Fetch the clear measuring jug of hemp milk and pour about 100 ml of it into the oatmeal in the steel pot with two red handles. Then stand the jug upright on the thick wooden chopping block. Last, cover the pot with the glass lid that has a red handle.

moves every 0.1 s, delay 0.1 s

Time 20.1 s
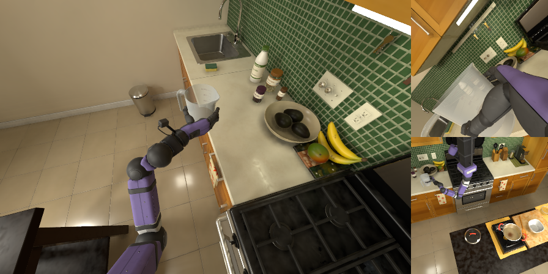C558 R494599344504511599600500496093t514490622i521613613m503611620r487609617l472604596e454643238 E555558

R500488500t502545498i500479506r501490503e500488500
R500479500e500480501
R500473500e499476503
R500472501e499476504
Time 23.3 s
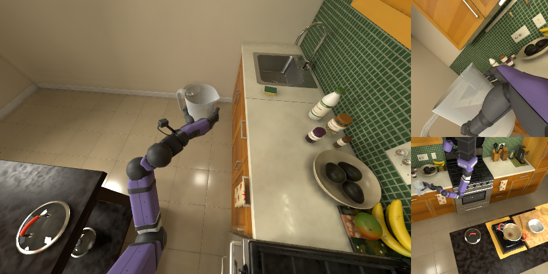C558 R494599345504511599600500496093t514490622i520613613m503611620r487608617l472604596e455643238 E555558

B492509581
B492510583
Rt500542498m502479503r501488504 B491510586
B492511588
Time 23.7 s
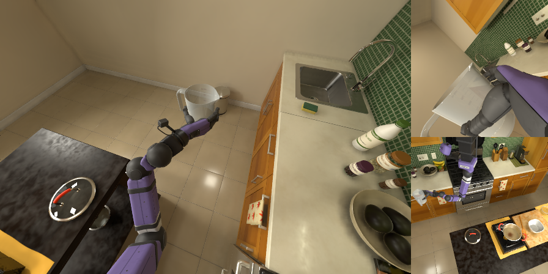C558 R494599345504511599600500496093t514490622i520613613m503611620r487608617l472604596e455643238 E555558

B493512590
Rr501486504 B493513591
B493513591
B494514592
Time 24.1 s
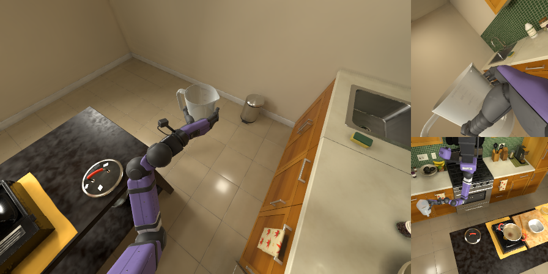C558 R494599344505511599600500495093t514489622i521612613m504611620r487608618l472604596e455643238 E555558

B496514592
B497515592
B498514591
B498514589
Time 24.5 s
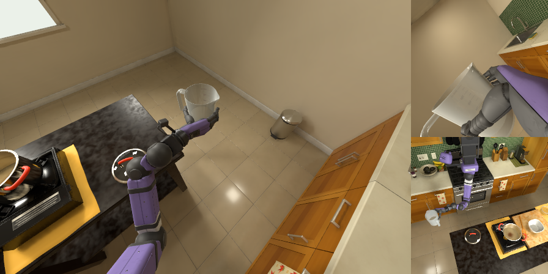C558 R494599345505511599600500495093t514489622i521612613m504611620r487608618l472604596e454643238 E555558

B499514588
B500513586
B501512584
B502511581
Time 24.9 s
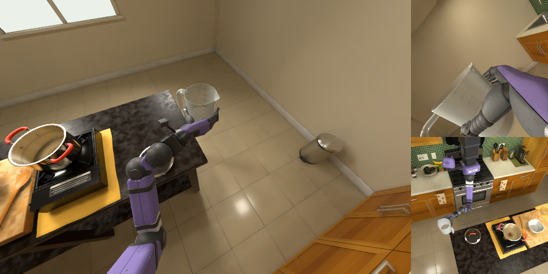C558 R494599345505511599600500495093t514489622i521612613m504610620r487608618l472604596e454643238 E555558

B503511577
B503510574
B502509570
B503508567
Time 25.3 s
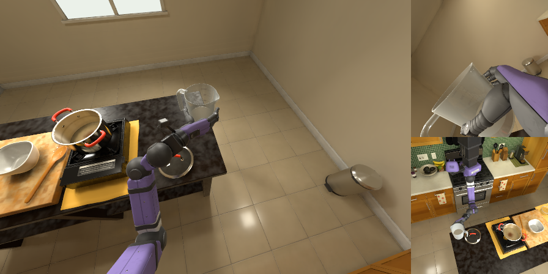C558 R494599345505511599600500496093t514489622i521612613m504610620r487608618l472604596e455643237 E555558

B503507562
B503506557
Rt501541498i501481505m501479503r500485504 B503505552
B503504547
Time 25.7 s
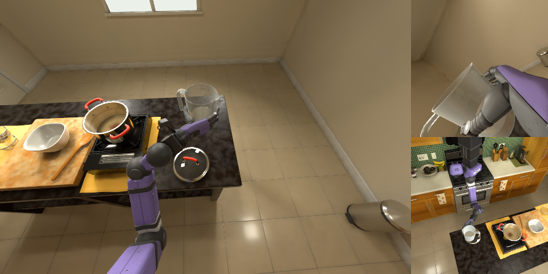C558 R494599345504511599600500496093t514489622i521612613m504610620r487608618l472604596e454643238 E555558

B502504542
B502503536
B502502530
B501502524
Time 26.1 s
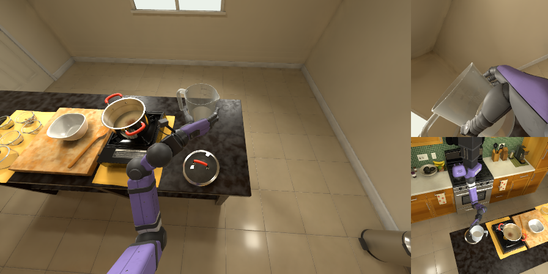C558 R494599345504511599600500496093t515489622i521612613m503610620r487608618l472604596e454643238 E555558

B501502518
B501501512
B501500506
hold
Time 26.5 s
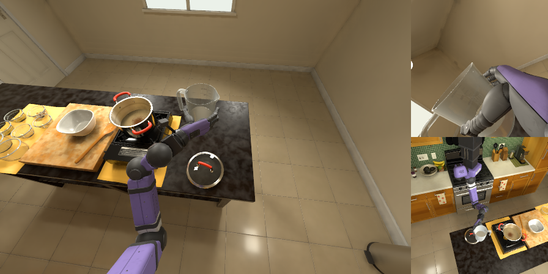C558 R494599344504511599600500496093t515489622i521612613m503610620r487608618l472604596e454643238 E555558

hold
hold
hold
R491499502500498501500
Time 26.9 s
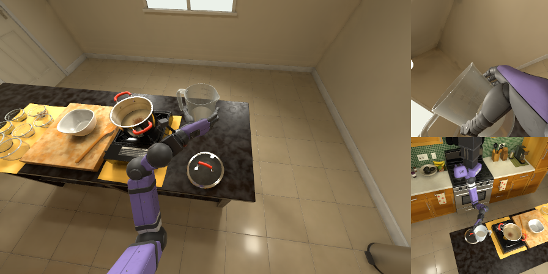C558 R494599344504511599600500496093t515489622i521612613m503610620r487608618l472604596e454643238 E555558

R479498504501496502500t499542498r502485504
R465497506501493503500
R456497507501491503500
R449497509501490504500
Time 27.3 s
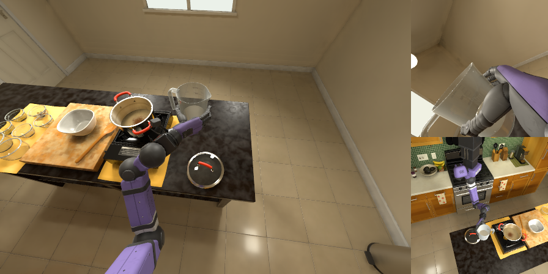C558 R484598346497510599600503503093t514489622i521612613m504610620r487608618l472604596e452643238 E555558

R446497510502490504500
R445496510502489504500
R445496509501489504500
R445496510501489504500
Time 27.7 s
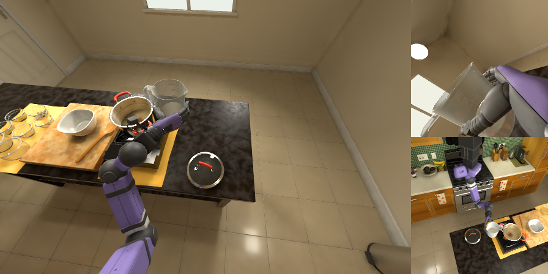C558 R462597350482508598598508517093t514489622i521612613m504610620r487608618l472604596e446642239 E555558

R445497510501489505500
R445498510501488505500
R445496510502488504500
R445496510502489504500
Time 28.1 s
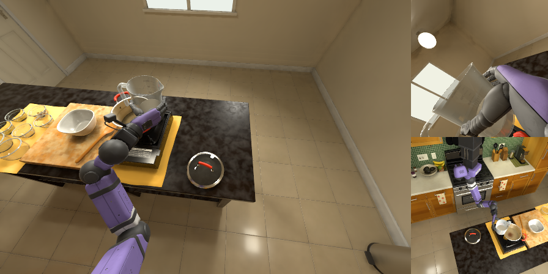C558 R439596354467505594594514532093t514489622i521612613m504610620r487608618l472604596e440641240 E555558

R445497510501489505500
R444498510501490507500r501484504
R444500510500491509500
R444503509499492512500
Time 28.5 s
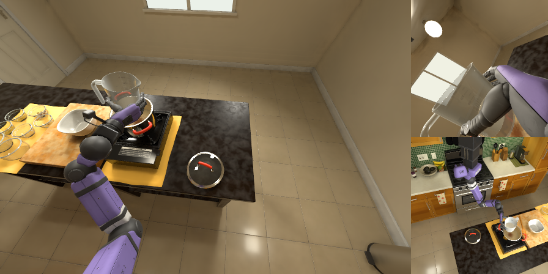C558 R415595357454500589587520545093t514489622i521612613m504610620r487608618l472604596e433638242 E555558

R446506509498493515500
R450508509498494518500
R455509508497496519500
R462510507496497519500
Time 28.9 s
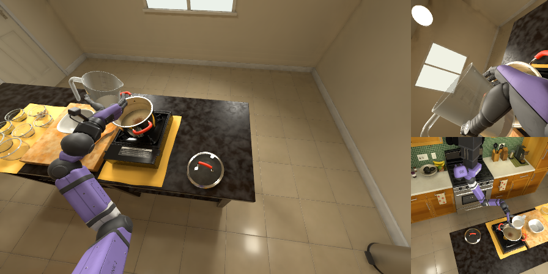C558 R394598361447491584576540552093t514489622i521612613m504610620r487608618l472604596e426634244 E555558

R467509505495498519500
R475510504495499519500t501542498i500482505m501478503
R480509503495499519500
R486509502496499518500
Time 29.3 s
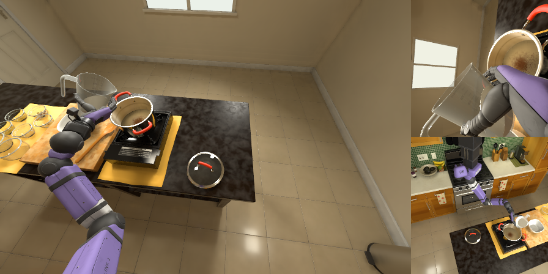C558 R381602363449483584561561550093t514489622i521612613m504610620r487608618l472604596e421631246 E555558

R489506502496499516500
R492505502497500512500
R495503501498500508500
R497501500499500504500
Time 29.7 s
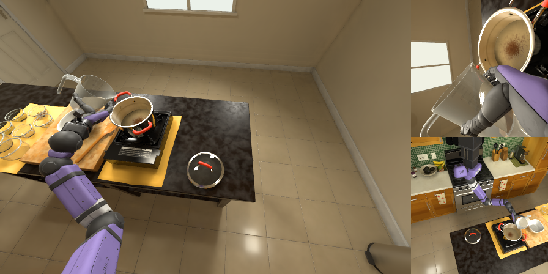C558 R377604364453477585547575546093t515489622i521612613m504610620r487608618l472604596e420631246 E555558

hold
hold
hold
hold
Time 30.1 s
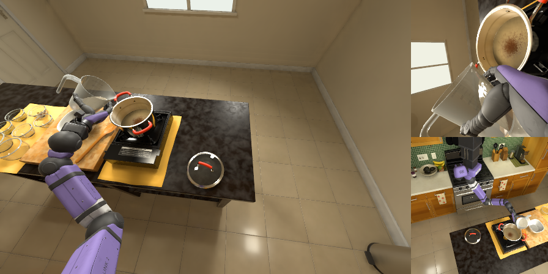C558 R377605363453477585546576546093t515489622i521612613m504610620r487608618l472604596e420631246 E555558

R500499501500500501500
hold
hold
hold
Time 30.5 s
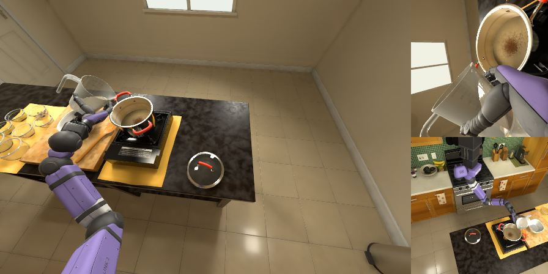C558 R377605364453477585545576546093t515489622i521612613m504610620r487608618l472604596e420630246 E555558

hold
hold
hold
hold
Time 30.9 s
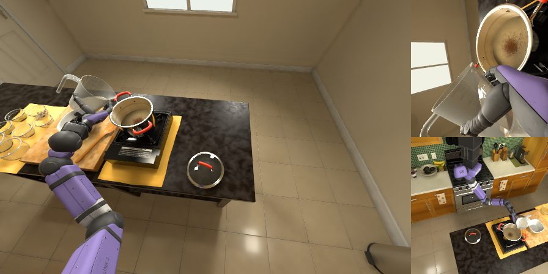C558 R377605364453477585545576546093t515489622i521612613m504610620r487608618l472604596e420630246 E555558

hold
hold
hold
hold
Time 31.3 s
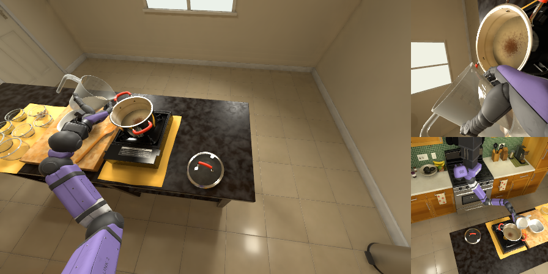C558 R377605364453477585545576546093t515489622i521612613m504610620r487608618l472604596e420630246 E555558

R500499501500500503500
R500499501499499505500
R501499501498499507500
R502499501498500508500
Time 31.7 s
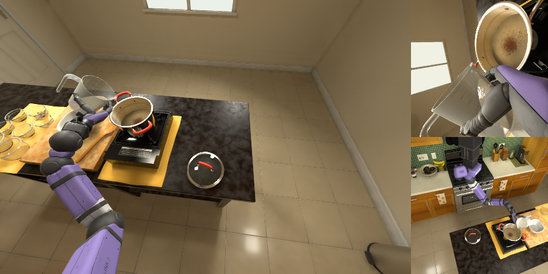C558 R377605364454476585542579545093t515489622i521612613m504610620r487608618l472604596e420631246 E555558

R502500501498500509500
R503501501497500510500
R503501501498500509500
R502500501498500507500
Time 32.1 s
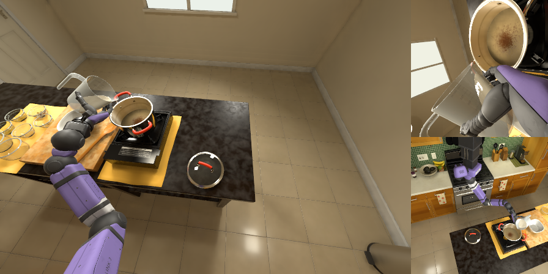C558 R378605364456473586533584543093t515489622i521612613m504610620r487608618l472604596e422631247 E555558

R501500501499500505500
R501499501499500505500
R501500501499500505500
R501500501499500505500t498542498i501482505m501477503
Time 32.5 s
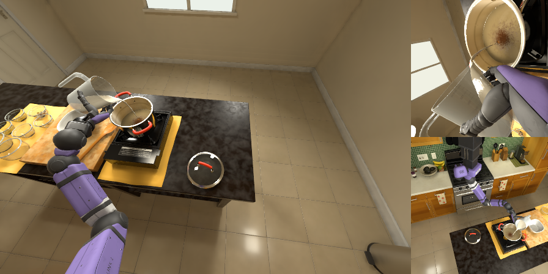C558 R379605364459472587525588541093t515489622i521612613m504610620r487608618l472604596e423632247 E555558

R501500501499500504500
R502500501499500504500
R502500501499500504500
hold
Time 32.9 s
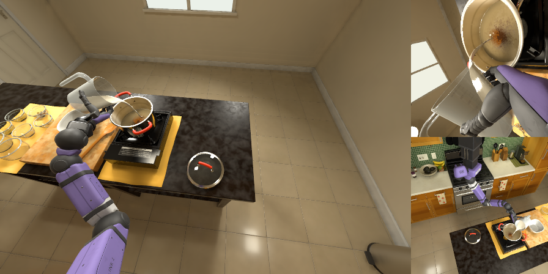C558 R379605365461471587521590539093t515489622i521612613m504610620r488608618l472604596e424632247 E555558

R500499500500500502500
R500499500500500502500
hold
hold
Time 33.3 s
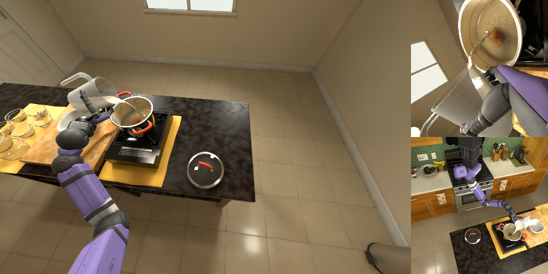C558 R380605365462470587518591539093t515489622i521612613m504610620r488608618l472604596e424632247 E555558

hold
hold
hold
hold
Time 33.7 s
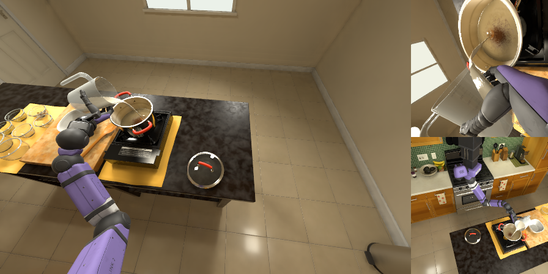C558 R380605365462470587518591539093t515489622i521612613m504610620r488608618l472604596e424632247 E555558

hold
hold
hold
hold
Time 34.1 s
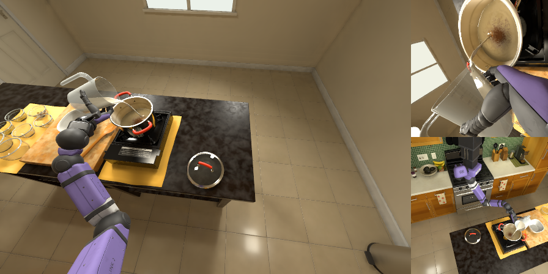C558 R380605365462470587518590539093t515489622i521612613m504610620r488608618l472604596e424632247 E555558

hold
hold
R499499500501500498500
R498498500501500494500
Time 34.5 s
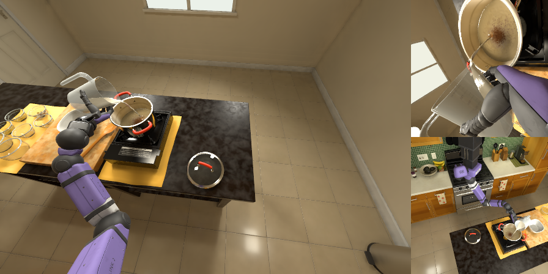C558 R380605365462470587518590539093t515489622i521612613m504610620r488608618l472604596e424632247 E555558

R496498499502500490500
R495497499504500487500
R495498499505500485500
R495497499505500483500
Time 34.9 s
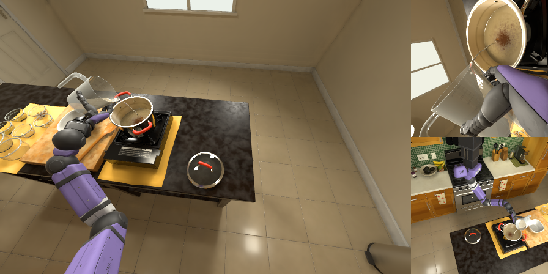C558 R378605364457473586531585542093t515489622i521612613m504610620r488608618l472604596e422631247 E555558

R496495499505500481500
R496494499505500481500
R496493499505500481500
R495493498505500481500
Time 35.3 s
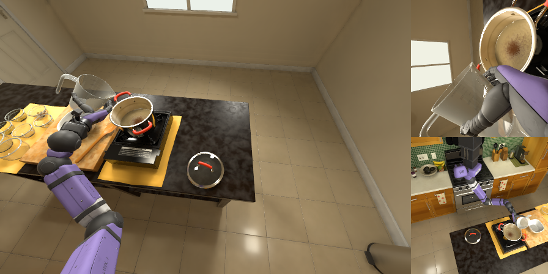C558 R377604364451478584550573547093t515489622i521612613m504610620r488608618l472604596e419630247 E555558

R492494496506500481500
R486495493506499481500
R478495490506498481500
R473494487506497482500
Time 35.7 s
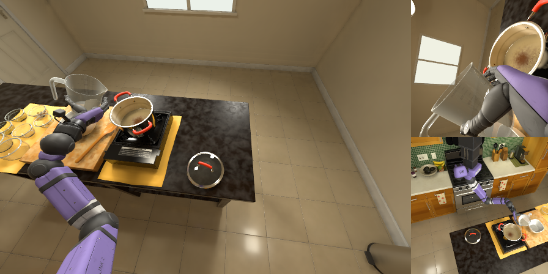C558 R373602362445486583567552553093t515489622i521612613m504610620r488608618l472604596e416629246 E555558

R468495485507496482500
R466497484507494483500
R465502484507492484500
R466507484506490485500
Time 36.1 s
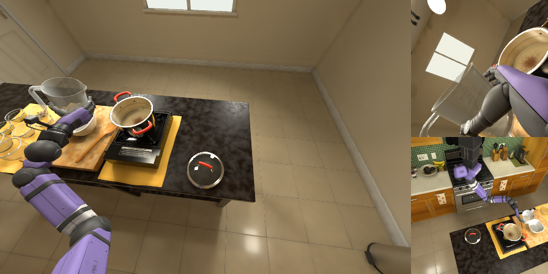C558 R359600355437495577574526562093t515489622i521612613m504610620r487608618l472604596e412628243 E555558

R472511487505490488500
R479512491504490492500
R485512494503491495500
R488509495502492497500
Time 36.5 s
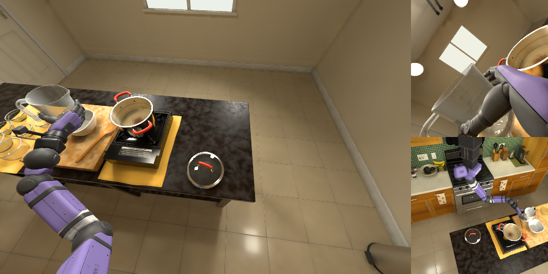C558 R348605350426501568567510573093t515489622i521612613m504610620r487607618l472604596e413630239 E555558

R493505497
hold
hold
R500499500501500500500
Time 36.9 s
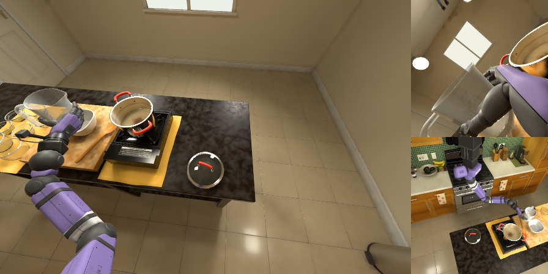C558 R345607349423501564564508577093t515489622i521612613m504610620r487607618l472604596e416632238 E555558

R500499500
hold
hold
R495506498500495499500
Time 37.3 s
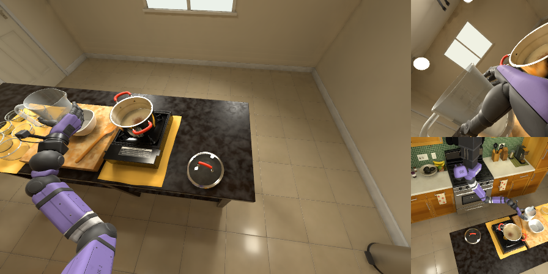C558 R345607349423501564564507577093t515489622i521612613m504610620r487607618l472604596e416632238 E555558

R489513496501491498500
R487519495502489497500
R485520494502487497500
R482523493502485497500
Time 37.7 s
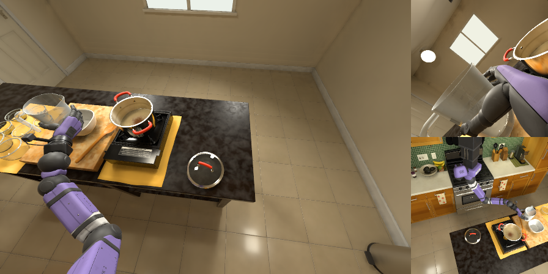C558 R341612347417502556556505583093t515489622i521612613m504610620r487607618l472604596e419634238 E555558

R478528491502483497500
R470531487502483498500
R465531485501485498500
R463528483501488499500
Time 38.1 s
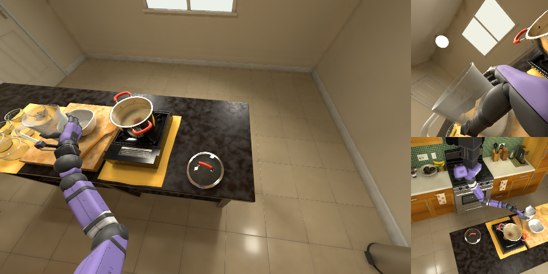C558 R330624342406505534534500594093t515489622i521612613m504610620r487607618l472604596e424636238 E555558

R465523484501492500500
R470522486500495500500
R474523488500496500500
R480525491500497500500
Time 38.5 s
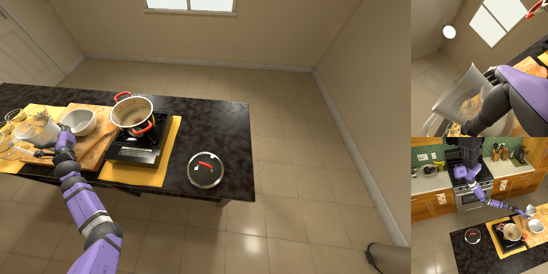C558 R316634335403505524524499597093t515489622i521612613m504610620r487607618l472604596e420634239 E555558

R484527493500497500500
R489528495
R493528498
R497525499
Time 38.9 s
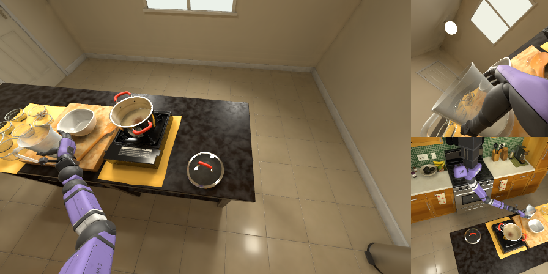C558 R311646332402505521521499598093t515489622i521612613m504610620r487607618l472604596e415631240 E555558

R498518500
R500510500
hold
hold
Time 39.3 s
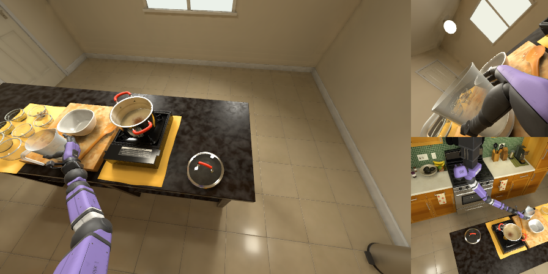C558 R310652332402505521521499598093t515489622i521612613m504610620r487607618l472604596e413629242 E555558

hold
hold
hold
hold
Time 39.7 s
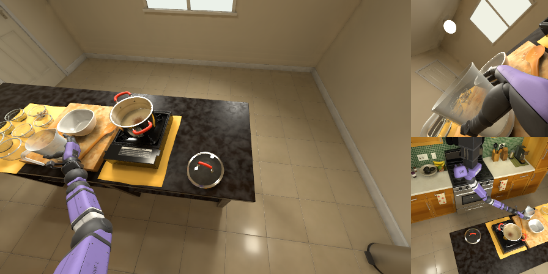C558 R310652332402505521521499598093t515489622i521612613m504610620r487607618l472604596e413629242 E555558

hold
hold
hold
R499501500
